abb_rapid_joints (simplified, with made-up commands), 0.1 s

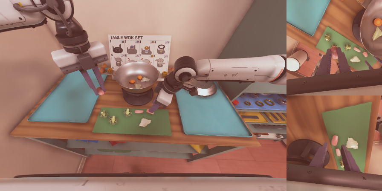R joints 94 37 -101 114 -94 63 11, 423 -52 75, 12 28 -95, -93 38 0, 43. L joints 112 43 -96 108 -71 94 -78, 414 178 211, -1 0 -100, 61 -79 -1, 19. Torso joints 379. Base. Head 0 50. Camera 147 0 494, 64 0 -77, 0 -100 0
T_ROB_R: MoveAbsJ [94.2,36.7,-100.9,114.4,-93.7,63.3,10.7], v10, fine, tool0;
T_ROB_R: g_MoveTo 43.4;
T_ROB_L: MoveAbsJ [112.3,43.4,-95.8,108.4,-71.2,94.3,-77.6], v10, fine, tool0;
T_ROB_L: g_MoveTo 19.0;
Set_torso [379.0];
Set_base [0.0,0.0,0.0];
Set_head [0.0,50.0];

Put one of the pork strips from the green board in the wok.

T_ROB_R: MoveAbsJ [94.2,36.7,-100.9,114.4,-93.6,63.3,10.5], v10, fine, tool0;
T_ROB_L: MoveAbsJ [109.8,33.7,-95.9,95.0,-73.2,93.7,-81.5], v600, fine, tool0;
T_ROB_L: g_MoveTo 0.4;
